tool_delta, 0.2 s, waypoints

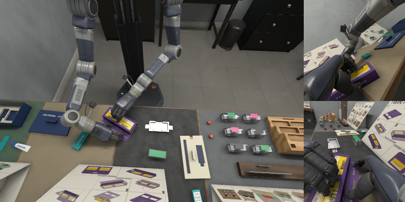R -190 751 240, 36 88 32, 73 -5 -68, 74, tips 14 3 124, 24 92 126, 6 92 126, -10 40 66, -21 39 60. L -191 727 332, -43 82 -37, 46 55 69, 38, tips 15 -21 124, 21 -74 125, 4 -74 126, -13 -74 121, -27 -76 110. Base. Camera 1570, 1 87 49, 100 -1 0

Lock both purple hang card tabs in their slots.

R497502491499500499494t491506499i499500499m500500499r500500499l500500500 L497506491500500500523t500513500i500488500m500489500r500488500l500488500 B500500500
